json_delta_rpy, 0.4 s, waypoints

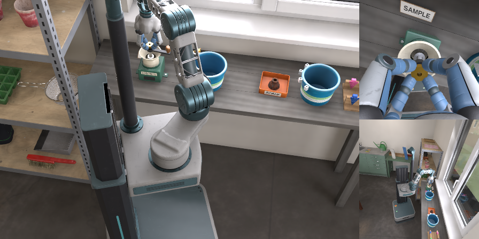R 66 513 180, 0 0 -100, 65 -76 0, 22, tips 0 -20 156, 20 0 157, 0 21 157, -20 0 157. Base. Camera -66 -921 1494, 11 61 -79, 98 -19 -1

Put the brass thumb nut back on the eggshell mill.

{"arm": {"position": {"x": -0.2, "y": -0.6, "z": -1.8}, "rotation": {"roll": 0.1, "pitch": 0.0, "yaw": -11.7}, "grip": 0.04, "thumb": {"thumb_x": 0.0, "thumb_y": 29.1, "thumb_z": -19.0}, "index": {"index_x": -45.7, "index_y": 0.0, "index_z": -39.2}, "middle": {"middle_x": 0.0, "middle_y": -45.3, "middle_z": -38.8}, "ring": {"ring_x": 46.4, "ring_y": 0.0, "ring_z": -40.2}}, "base": {"forward": 0.6, "left": 0.0, "turn_left": 0.0}}
